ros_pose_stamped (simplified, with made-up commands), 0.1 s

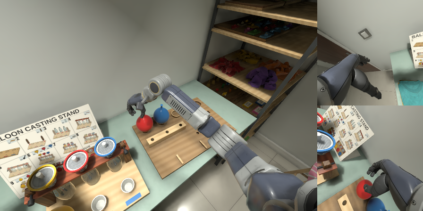R 580 33 1036, -1 1 -100, 58 82 0, 32, tips 15 24 124, 24 71 126, 7 70 125, -10 40 66, -21 39 60. L 162 683 1245, 0 -1 -100, -60 -80 0, 96, tips 15 12 123, 21 -106 124, 4 -106 125, -13 -107 122, -28 -104 102. Base. Camera 115 -9 1547, 71 -10 -70, -13 -99 0
right_pose: {position: {x: 0.5802, y: 0.0331, z: 1.0364}, orientation: {x: -0.302, y: -0.953, z: -0.003, w: 0.004}}
right_gripper: {position: 0.0318}
right_thumb: {thumb_x: 0.0153, thumb_y: 0.0237, thumb_z: 0.1240}
right_index: {index_x: 0.0237, index_y: 0.0708, index_z: 0.1255}
right_middle: {middle_x: 0.0066, middle_y: 0.0703, middle_z: 0.1249}
right_ring: {ring_x: -0.0099, ring_y: 0.0402, ring_z: 0.0657}
right_little: {little_x: -0.0213, little_y: 0.0390, little_z: 0.0597}
left_pose: {position: {x: 0.1616, y: 0.6835, z: 1.2446}, orientation: {x: 0.948, y: -0.317, z: 0.001, w: 0.003}}
left_gripper: {position: 0.0960}
left_thumb: {thumb_x: 0.0151, thumb_y: 0.0120, thumb_z: 0.1231}
left_index: {index_x: 0.0211, index_y: -0.1057, index_z: 0.1242}
left_middle: {middle_x: 0.0040, middle_y: -0.1062, middle_z: 0.1253}
left_ring: {ring_x: -0.0125, ring_y: -0.1069, ring_z: 0.1215}
left_little: {little_x: -0.0281, little_y: -0.1044, little_z: 0.1022}
base: {forward: 0.0000, left: 0.0000, turn_left: 0.000}

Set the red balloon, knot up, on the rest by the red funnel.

right_pose: {position: {x: 0.6185, y: 0.0152, z: 1.0206}, orientation: {x: -0.310, y: -0.951, z: -0.003, w: 0.000}}
right_gripper: {position: 0.0317}
right_thumb: {thumb_x: 0.0154, thumb_y: 0.0235, thumb_z: 0.1241}
right_index: {index_x: 0.0237, index_y: 0.0715, index_z: 0.1255}
right_middle: {middle_x: 0.0062, middle_y: 0.0708, middle_z: 0.1249}
right_ring: {ring_x: -0.0099, ring_y: 0.0403, ring_z: 0.0658}
right_little: {little_x: -0.0208, little_y: 0.0390, little_z: 0.0591}
left_pose: {position: {x: 0.1615, y: 0.6836, z: 1.2446}, orientation: {x: 0.948, y: -0.317, z: 0.000, w: 0.002}}
